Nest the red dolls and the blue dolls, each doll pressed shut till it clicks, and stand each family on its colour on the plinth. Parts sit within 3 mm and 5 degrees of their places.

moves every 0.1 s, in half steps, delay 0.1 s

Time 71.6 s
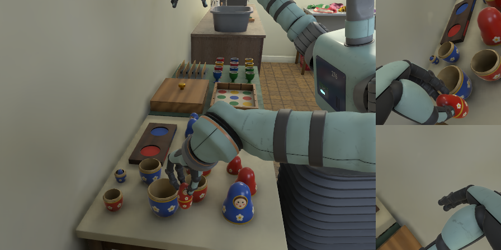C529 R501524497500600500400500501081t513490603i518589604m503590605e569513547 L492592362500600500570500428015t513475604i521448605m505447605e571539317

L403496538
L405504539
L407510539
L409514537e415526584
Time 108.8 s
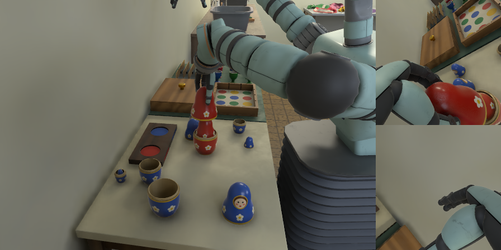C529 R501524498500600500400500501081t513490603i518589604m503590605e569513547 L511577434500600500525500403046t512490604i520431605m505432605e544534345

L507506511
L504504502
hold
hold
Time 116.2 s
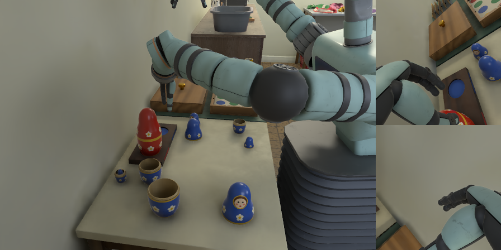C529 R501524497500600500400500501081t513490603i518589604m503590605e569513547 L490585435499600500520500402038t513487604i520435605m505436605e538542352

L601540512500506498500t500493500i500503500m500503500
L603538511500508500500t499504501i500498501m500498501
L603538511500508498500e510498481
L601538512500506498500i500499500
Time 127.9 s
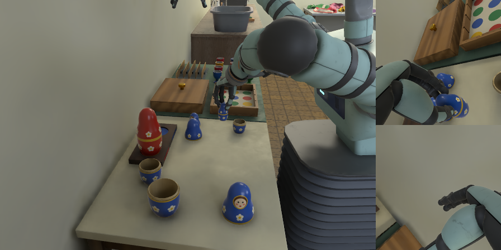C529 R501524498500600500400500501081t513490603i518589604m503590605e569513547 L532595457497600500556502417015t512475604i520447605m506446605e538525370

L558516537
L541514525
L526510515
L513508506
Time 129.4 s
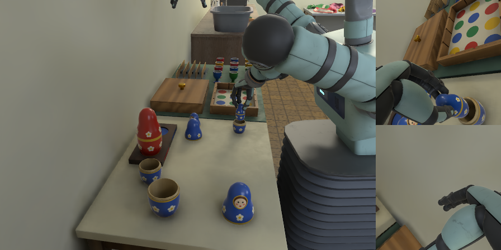C529 R501524498500600500400500501081t513490603i518589604m503590605e569513547 L544600465497600500556502417015t512475604i520447605m506446605e536527380

hold
L502498498
L502506498502500502500
L504516500501500504500
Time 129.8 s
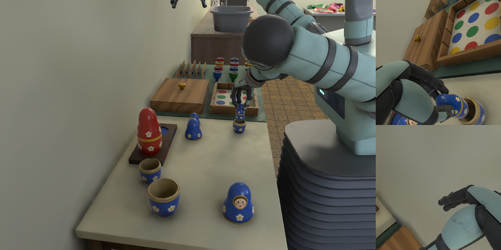C529 R501524498500600500400500501081t513490603i518589604m503590605e569513547 L544601465496600500556502417015t513475604i520447605m505446605e536528380

L504522500
L502524498
L502524498
L502524498
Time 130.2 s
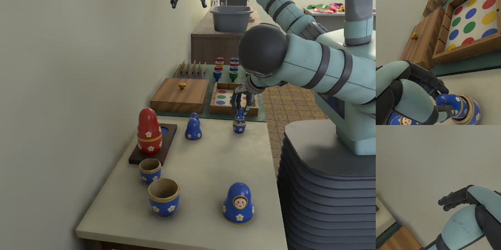C529 R501524498500600500400500501081t513490603i518589604m503590605e569513547 L544606465495600500556503417015t513475604i520447605m505446605e534531382

L502522498
L502518498
L502512498
L502506498
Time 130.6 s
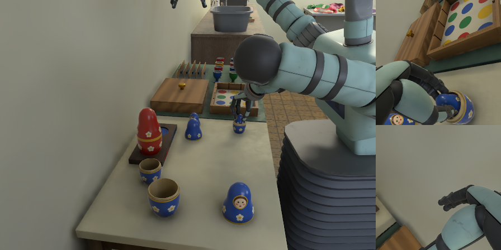C529 R501524498500600500400500501081t513490603i518589604m503590605e569513547 L544611465495600500556503417015t513475604i520447605m505446605e533536383

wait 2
Lt500492498i499504499m500505499
Lt500497499i500501499m500502499
Lt500501500i500499500m500499500
Lt500501500i500499500
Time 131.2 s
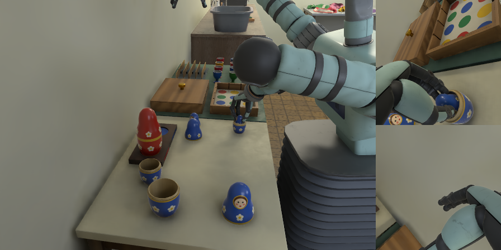C529 R501524498500600500400500501081t513490603i518589604m503590605e569513547 L544611465495600500556503417016t513476604i520447605m505446605e533537383

Lt500502500i500498500m500498500
Lt500502500i500497500m500497500
Lt500504500i500496500m500495500
Li500496500m500496500
Lm500498500
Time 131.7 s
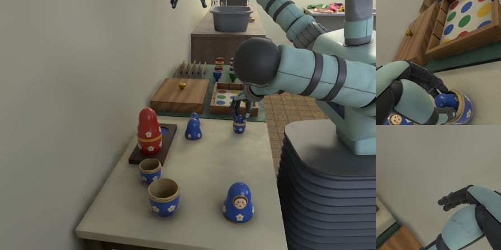C529 R501524498500600500400500501081t513490603i518589604m503590605e569513547 L544612465495600500556503417024t513479605i520443605m505441605e533537383

Li500498500
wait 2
L502478498t500506500i500495500m500495500
L498460500502498500500t500509500i500492500m500492500
L475454505502494500500
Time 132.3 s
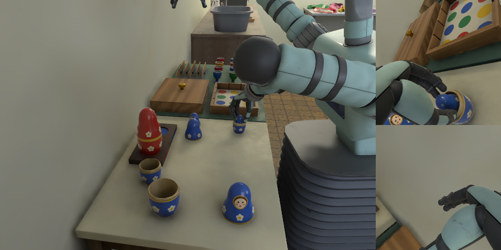C529 R501524498500600500400500501081t513490603i518589604m503590605e569513547 L544610465495600500556503417029t513482605i520440605m505439605e533536383

L448458514500492498500e510470497
L423474523500490498500
L406490529500488498500
L402500530500488498500
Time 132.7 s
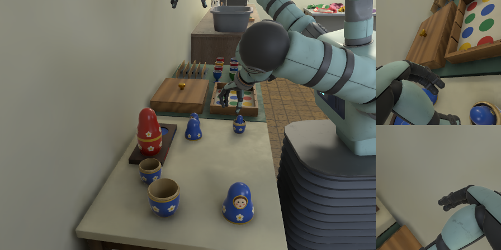C529 R501524498500600500400500501081t513490603i518589604m503590605e569514547 L533602468496600501561503421044t513489604i520433605m505432605e535530382

L404506528500488498500
L416508524500490498500
L433510520502492500500
L456512513502494500500
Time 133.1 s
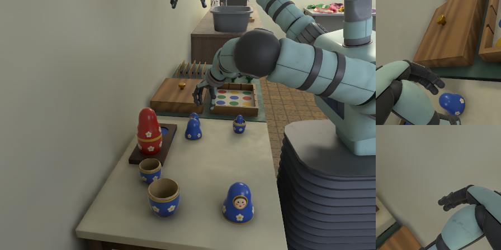C529 R501524498500600500400500501081t513490603i518589604m503590605e569513547 L510604476500600500568500427044t513489604i520433605m505432605e533537388

L473512507500496500500
L488508503
L498504500
hold
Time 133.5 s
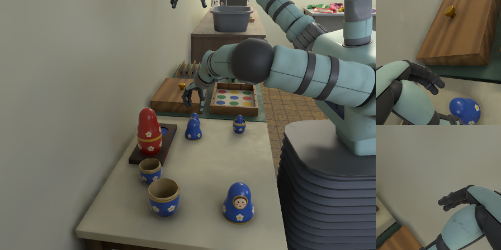C529 R501524498500600500400500501081t513490603i518589604m503590605e569513547 L504606478500600500570500428044t513489604i520433605m505432605e533540390

L502498498
hold
hold
L502514498
L502530498
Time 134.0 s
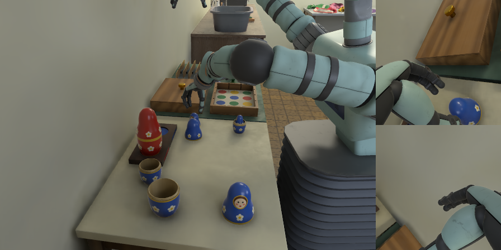C529 R501524498500600500400500501081t513490603i518589604m503590605e569513547 L504608478500600500570500428044t513489604i520433605m505432605e532541391

L502536498
L502532498
L502522498e499514508
L502512498
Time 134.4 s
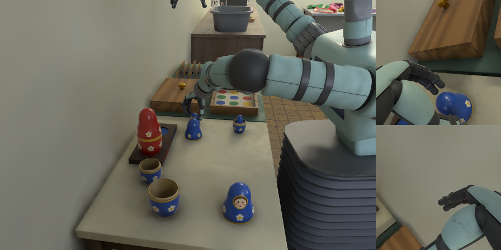C529 R501524498500600500400500501081t513490603i518589604m503590605e569513547 L504615478500600500570500428044t513489604i520433605m505432605e532545391

hold
hold
hold
Lt500494500i500505500m500505500
hold
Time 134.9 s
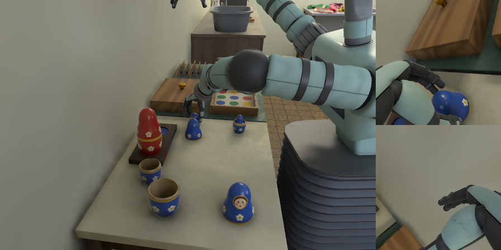C529 R501524498500600500400500501081t513490603i518589604m503590605e569513547 L504616478500600500570500428043t513489605i520433605m505433605e532545392

Lt500494500i500505500m500505500
Lt500495500i500505500m500505500
Lt500496500i500504500m500505500
Lt500496500i500505500m500505500
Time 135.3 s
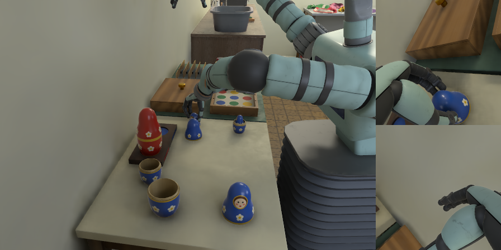C529 R501524498500600500400500501081t513490603i518589604m503590605e569513547 L504616478500600500570500428031t513483605i520439605m505439605e532545392

Lt500499500i500504500m500505500
Lt500501500i500502500m500499500
Lt500494499i499501500m500502499
Lt501487497i499503499m500504498
Lt501483496i499505499m500507498
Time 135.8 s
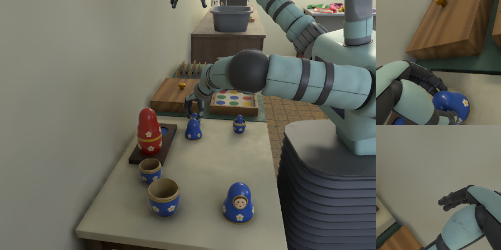C529 R501524498500600500400500501081t513490603i518589604m503590605e569513547 L504616478500600500570500428028t513482605i520442605m505441605e532545392

Li499506498m500507498
L504488499i499508498m500508497
L506470497
L519456492
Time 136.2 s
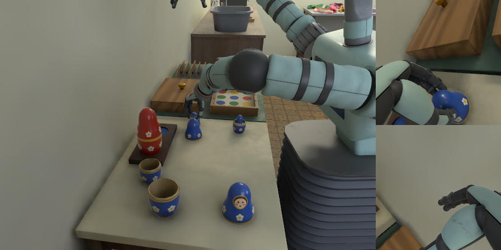C529 R501524498500600500400500501081t513490603i518589604m503590605e569513547 L504616478500600500570500428026t513480604i520442605m505442605e532545392

L544450483m500508498
L567448476
L586454472
L596460470
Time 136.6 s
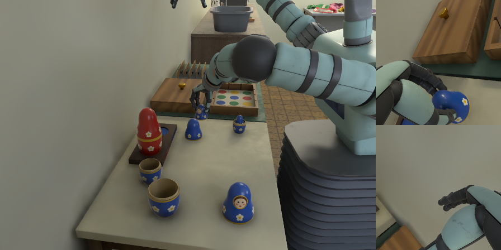C529 R501524498500600500400500501081t513490603i518589604m503590605e569513547 L515605474499600501570501428026t513480604i520442605m505442605e534533386

L601466466498498498500
L592472469e517454490
L580478474e517460496
L563488480
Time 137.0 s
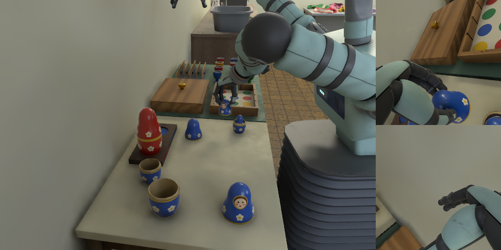C529 R501524498500600500400500501081t513490603i518589604m503590605e569513547 L533598468499600500570501429026t513480604i520442605m505442605e537525384

L544496485
L525500491
L513502496
L506502497
